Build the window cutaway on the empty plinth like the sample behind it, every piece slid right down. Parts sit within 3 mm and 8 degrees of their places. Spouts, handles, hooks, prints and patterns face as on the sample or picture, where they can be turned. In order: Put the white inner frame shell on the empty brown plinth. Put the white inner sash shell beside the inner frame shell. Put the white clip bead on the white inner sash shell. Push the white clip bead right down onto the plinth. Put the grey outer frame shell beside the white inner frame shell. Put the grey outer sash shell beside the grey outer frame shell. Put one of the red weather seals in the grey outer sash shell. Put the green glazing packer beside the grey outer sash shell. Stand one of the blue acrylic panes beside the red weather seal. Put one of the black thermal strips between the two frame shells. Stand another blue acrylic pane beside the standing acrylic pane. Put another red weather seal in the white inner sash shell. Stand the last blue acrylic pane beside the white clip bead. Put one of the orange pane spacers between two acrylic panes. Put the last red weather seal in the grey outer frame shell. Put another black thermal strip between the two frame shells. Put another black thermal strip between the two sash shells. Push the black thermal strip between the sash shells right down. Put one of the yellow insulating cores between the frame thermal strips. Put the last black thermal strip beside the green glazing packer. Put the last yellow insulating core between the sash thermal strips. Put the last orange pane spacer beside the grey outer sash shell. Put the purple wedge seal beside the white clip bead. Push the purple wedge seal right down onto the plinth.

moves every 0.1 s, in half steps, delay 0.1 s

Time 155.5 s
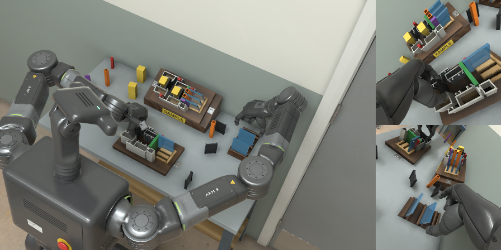C551 R575795485500600500413500550053t515501625i515593625m506544574r490540566l479539560e565752408 L479802484499600500448500415022t514480624i514430625m507455563r490457556l478458551e401759509

R497528499 Lt500501500i500499500
R497526499t500504500i500495500 L496498495t500502500i500499500
Rt500504500i500495500 L497492497t500502500i500499500
R497504497i500495500 L497484497t500502500i500499500
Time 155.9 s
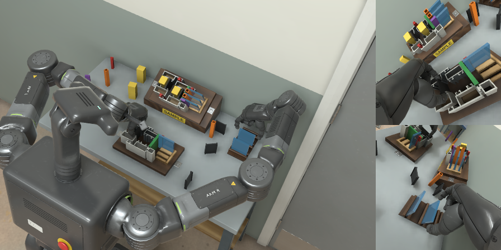C551 R575800485500600500413500550046t515505625i515587625m506544574r490540566l479539560e565755407 L479802484499600500448499415026t514482624i514427626m507455563r490457556l478458551e401759509

Rt500504500i500495500 L497472499t500505500i500495500m500500502r500501501l500501501
Ri500495500 L497466499t501503500i501493500m500501505r500501502
Rt500503500i500495500 L497474499m500500506r500502506l501502505
Rt500499500i500499500 Li501498500m500500506r500501504l501501504
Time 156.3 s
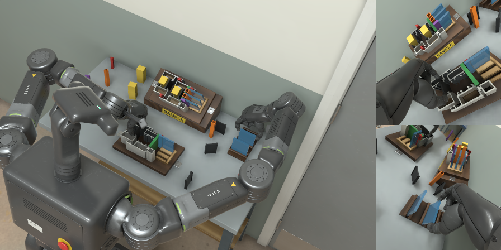C551 R575800485500600500413500550039t515509625i515582625m506544574r490540566l479539560e565755407 L478797484499600500448499415032t514486624i515422626m507456566r490458557l478459552e402756509

Rt500506500i500493500m500500499r500500499l500500499 Lt500499500i500501500m500500506r500503504l501501506
Rt501514499i501486498m500500497r500500497l501500497 Lm500501505r500501505
Rt501520498i502482497 Ll500501504
Rm500500497r500500497 Lr500499503l500500502
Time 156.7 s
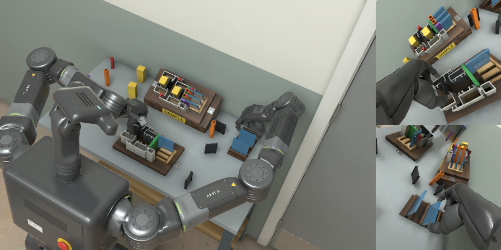C551 R575800485500600500413500550038t515509625i515579625m506544572r490540564l479539558e565755407 L478796484499600500448499415031t515485624i515422626m507456574r490460564l479460558e402756509

Rt501521497i502481497m500500497r500500497l501500497 Ll500500501
R496496500m500500497 Lr500500501
R494496500m500500497r500500497
Rt501520498m500500497r500500497l500500498
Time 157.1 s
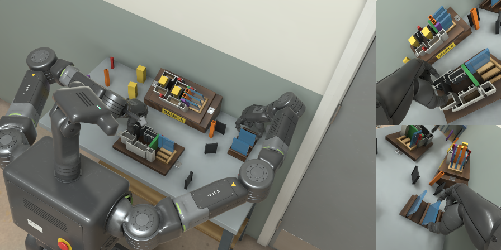C551 R575800485500600500413500550037t515510624i515579625m506544569r491540560l480539555e565755407 L478796484499600500448499415030t515485624i515422626m507457574r490460566l478461559e402756509

hold
Rm500500497r499501498l500501498
hold
R497484499 L495494509499498498500t500495500i500506500
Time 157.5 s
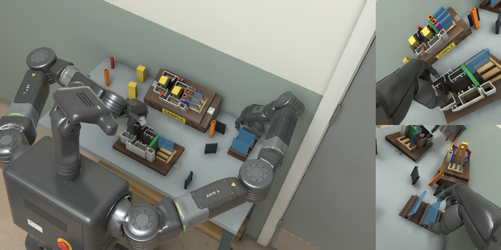C551 R575800485500600500413500550037t515510624i515579625m506544565r490540558l479540553e565755407 L478796484499600500448499415030t515485624i515422626m507456574r490460566l478461559e402756509

R497460499t502520498m500501498r500501499l500501499 L489488526499496498500
R488432496 L478484552500492500500t500495500i500506500
R469410493e499456492 L467486578500488500500t500496500i500504500e438496502
R443408487r500501499l500501499 L460490598500486500500i500504499e424496499
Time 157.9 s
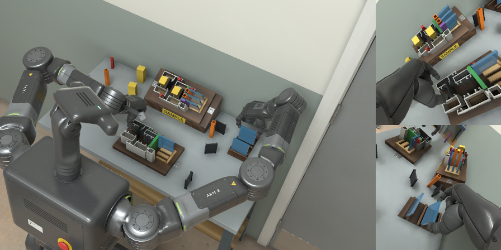C551 R574792485500600500413500550037t515510624i515579625m506545563r490541557l479541552e565750406 L476794491499600499451499413022t515480625i515428626m507457574r490460566l478461559e394755509

R416418480498500501500 L458494608500486500500t500491498i501510498m500500498r500500498l501500498
R397438475 L458496608502486499500t500499500i500502500m499500500r499500500l501500500
R390452474 L459498605502486499500i500498500
R385464472e508480462 L460498607502486499500t500503501i499495501m500500501r500500501l500500501
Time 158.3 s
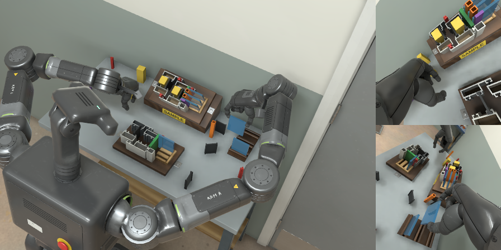C551 R557777481500600499413500550037t515510624i515579625m506545563r490542556l478542551e567744397 L468794511500600499460499409015t515475624i515434625m506457573r490460565l479461559e381756508

R382474471 L460498609500486500500
R379482469501502502500 L460498607502486499500
R380490471 L460500607502486499500
R380496471e501488491 L460500607502486499500
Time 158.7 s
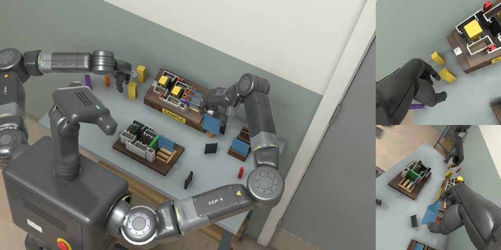C551 R535773476500600500414500551037t515510624i515579625m506545563r490542556l478542551e568741392 L461794533500600499468499405019t515477625i515430626m506457574r490460566l479461559e374758506

R380504471e496484500 L460500607502486499500e493498499
R382514471e496488506 L460500607502486499500
R386524471e493488514 L462498607502486499500
R410534476 L463504604502486499500
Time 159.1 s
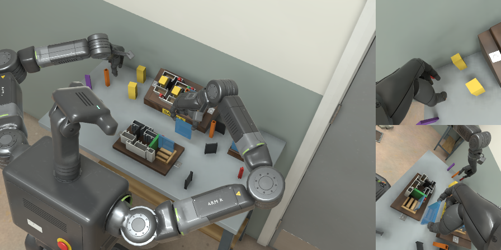C551 R511775470500600500414500551037t515510624i515579625m506545563r490542556l478542551e567738393 L453794554500600500477499403019t515477625i515430626m506457574r490460566l479461559e372758506

R444544484 L464508601502486499500
R473540492 L468514586502488499500
R491522495 L479520558503492501500
R498504496501500502500 L490520528503496501500
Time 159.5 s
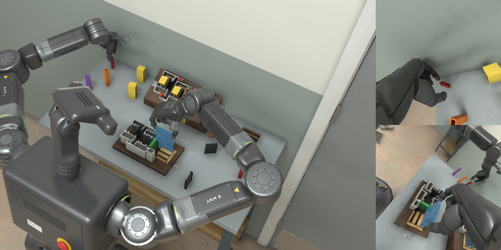C551 R501783468500600500414500551037t515510624i515579625m506545563r490542556l478542551e567739395 L446797573500600499486499401019t515477625i515430626m506457574r490460566l479461559e376759507

L497510508
L500502500
hold
hold
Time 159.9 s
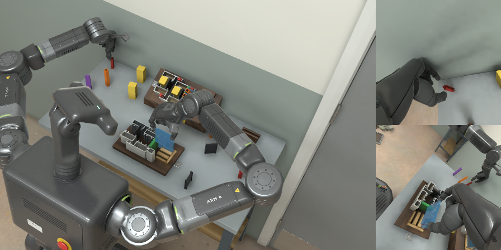C551 R501783468499600500414499551037t515510624i515579625m506545563r490542556l478542551e567740394 L445799576500600500487500401019t515477625i515430626m506457574r490460566l479461559e376760507

hold
hold
R501498497 L500496496
R503500497 L502496495
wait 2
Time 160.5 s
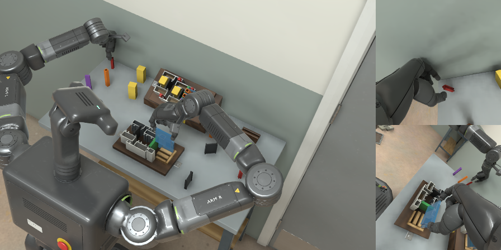C551 R501783468499600500414499551037t515510624i515579625m506545563r490542556l478542551e567740394 L445799576500600500487500401019t515477625i515430626m506457574r490460566l479461559e376760507

hold
R500500500
R500500500501500497500
R499502498
R498506496
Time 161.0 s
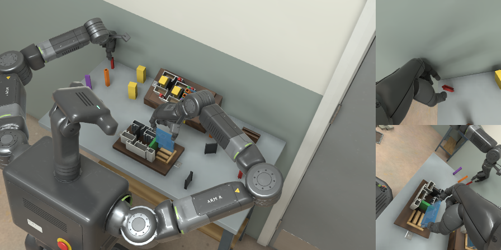C551 R501784468500600500414500551037t515510624i515579625m506545563r490542556l478542551e567740394 L445799576500600500487500401019t515477625i515430626m506457574r490460566l479461559e376760507

R499516498
R499524498
R499530498
R499530498
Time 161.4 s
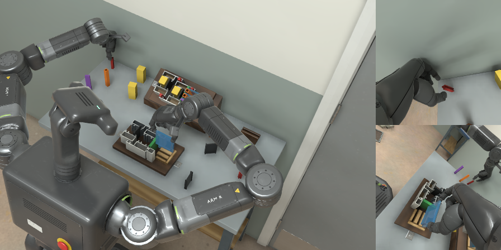C551 R501788468500600500414500551037t515510624i515579625m506545563r490542556l478542551e568742395 L445799576500600500487500401019t515477625i515430626m506457574r490460566l479461559e376760507

R499532498e502512504
R499530498e501506502
R499524498
R499516498
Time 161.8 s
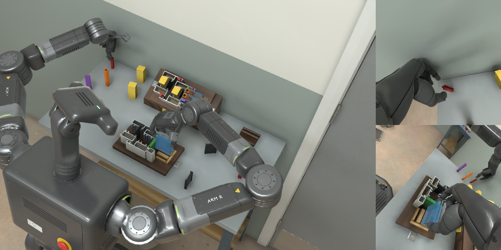C551 R501794468500600500414500551037t515510624i515579625m506545563r490542556l478542551e568743395 L445799576500600500487500401019t515477625i515430626m506457574r490460566l479461559e376760507

R499518498
R499520498
R501514497
R501504497
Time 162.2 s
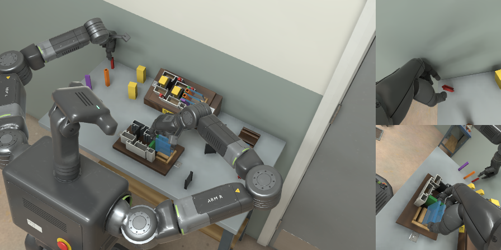C551 R501798468500600500414500551037t515510624i515579625m506545563r490542556l478542551e568745395 L445799576500600500487500401019t515477625i515430626m506457574r490460566l479461559e376760507

hold
hold
R499502498
R499504498
hold
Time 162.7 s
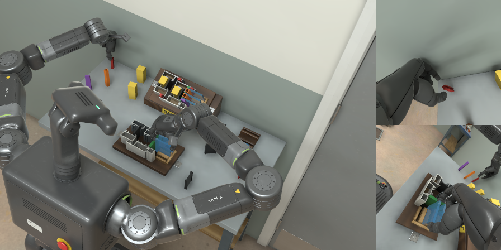C551 R501798468500600500414500551037t515510624i515579625m506545563r490542556l478542551e568745395 L445799576500600500487500401019t515477625i515430626m506457574r490460566l479461559e376760507

hold
R501500497t500510499i501490499 L501508497t500493500i500506500
R503498497t499500500i500499500 L499520498500502500500
Rt500499500i500501500 L499528498t500494500i500506500
